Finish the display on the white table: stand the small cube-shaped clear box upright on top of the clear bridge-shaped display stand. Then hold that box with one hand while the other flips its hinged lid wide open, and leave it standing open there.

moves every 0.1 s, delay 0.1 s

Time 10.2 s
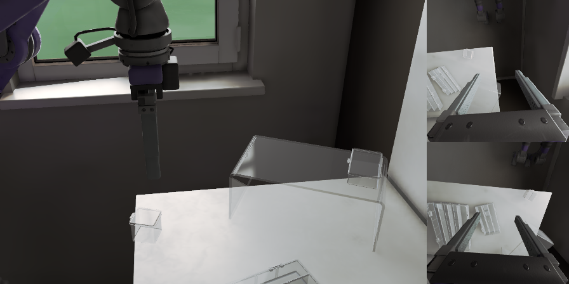C529 R477584388500600500488500599080e385558403 L464574476500600500488500599080e392571486

hold
L504497498500501496500
L512492495500503491500
L515491492500504488500e461470506
L506501490500503489500
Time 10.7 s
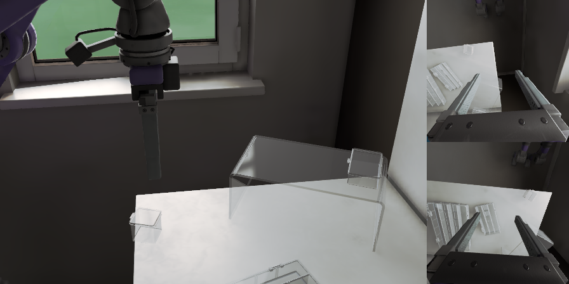C529 R477584388500600500488500599080e385558403 L467572475508600500491501600080e390569486

L498515489499502491500
L492523488499502491500
Re508510498 L488520489499502489500
Re488486503 L489528486499502487500
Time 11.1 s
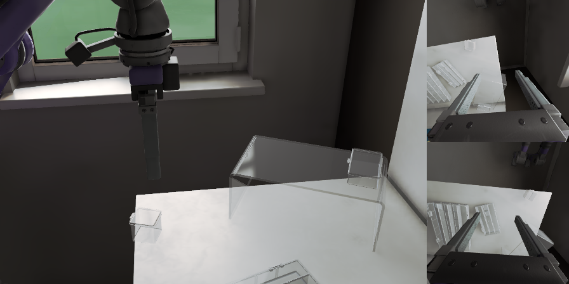C529 R476584388500600500488500599080e393569401 L467576470516599500494501600080e388574484

Re478473505 L487544478499503482500
Re479475505 L481564466498505476500
Re480476505 L473582454498507470500
Re480476505 L466600442498509463500
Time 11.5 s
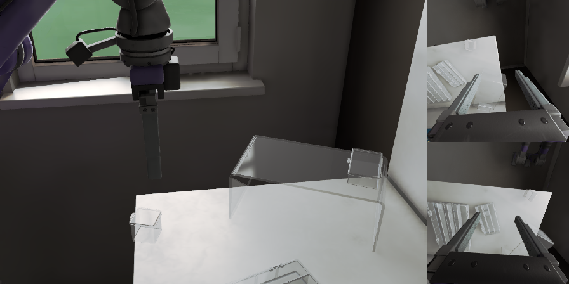C529 R477584388500600500488500599080e395572400 L468576470516599499494501600080e387574484

Re480477505 L462618432498510457500
Re480477505 L457637421498512451500
Re480477505 L450654409498514445500
Re480477505 L444672397497516439500
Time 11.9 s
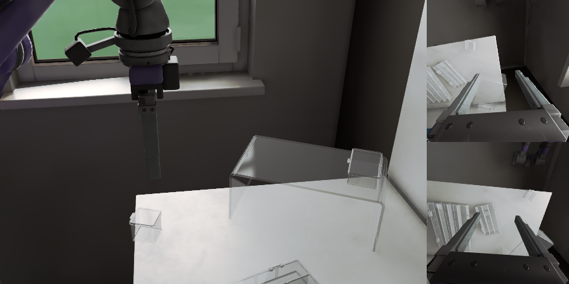C529 R477584388500600500488500599080e395572400 L468576470516599499494501600080e387574484

Re480477505 L438690386497517433500
Re480477505 L433708375497519427500
Re480477505 L429726364497521421500e532771295
Re480477505 L430741357497522417500e535771298
Re480477505 L434756353497523414500e540772303
Re480477505 L441768350496523412500e545773309
Re480477505 L448779348496524410500e550774315
Re480477505 L453785348496524409500e553775318
Re480477505 L455788347e555775321
Re480477505 L456789347496524408500e556775321
Re480477505 Le556775321
Re480477505 Le556775321
Re480477505 Le556775321
Re480477505 Le556775321
Re480477505 Le556775321
Re480477505 Le556775321
L500500500500500500500
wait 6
L502500498500500499500
L504500496500500498500e490492501
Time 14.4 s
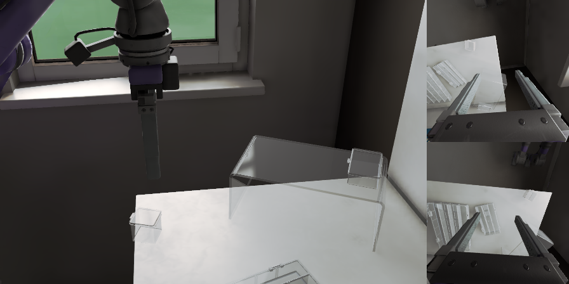C529 R476584388500600500488500599080e395572400 L468576470516599499494501600080e387574484

Re500500500 L506500493500501497500e481486503
Re503504499 L507502491501501495500e469478506
Re506507499 L506505489501501494500e454470511
Re506506499 L503508487500502493500e436458518
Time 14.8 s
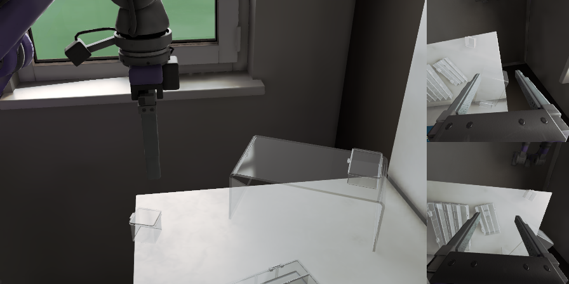C529 R477584388500600500488500599080e394570401 L470576467520598500495500600080e388574483

L500513487499502491500
L496520487499502488500
L491529484499502485500
Re502502500 L486541478498503482500
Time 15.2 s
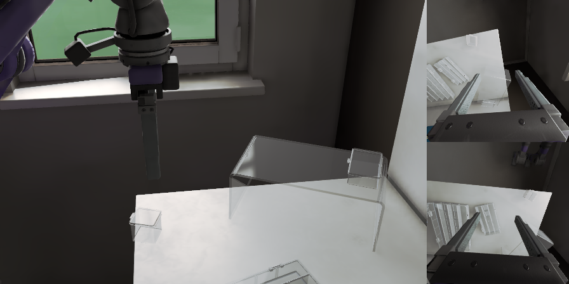C529 R477584388500600500488500599080e395571400 L472577464522598501497500600080e389576481

Re491492502 L474552478498504482500
Re484484504 L466555483498504485500
Re484484504 L469548490498503489500
Re483483504 L480530494499502494500
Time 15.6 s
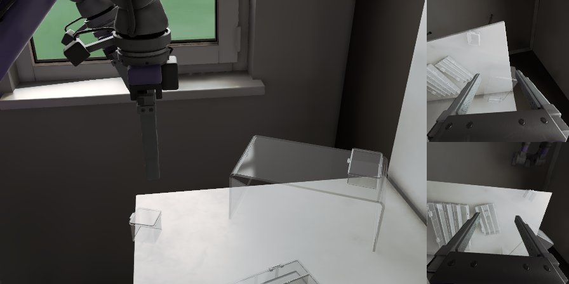C529 R476584388500600500488500599080e399576399 L464594456541591497501502600080e350557495

Re484484504 L489519495499502497500
Re485485504 L492513497
Re486486503 L495506499
Re486486503 L498502500500500500500
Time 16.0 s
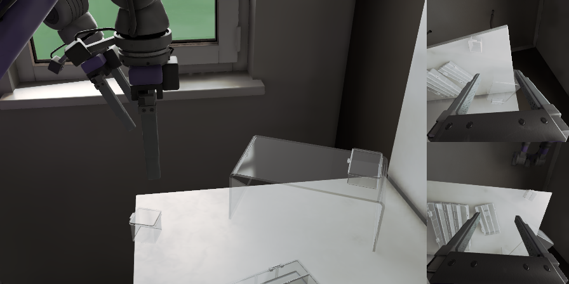C529 R476584388500600500488500599080e399575399 L460601455545589496504503600080e338556500

Re485485503
Re485485504
Re492492502
Re497497501
